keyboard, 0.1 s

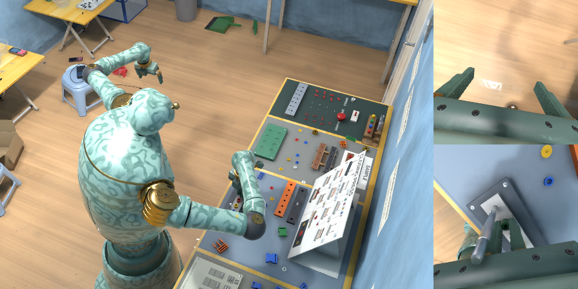R 113 1431 1066, 1 100 0, 72 -1 -69, 14. L -332 1381 1763, 9 97 24, 93 0 -38, 110. Base. Camera 1479, 1 73 68, 100 -1 0

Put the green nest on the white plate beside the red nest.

R> d1 f2 x14
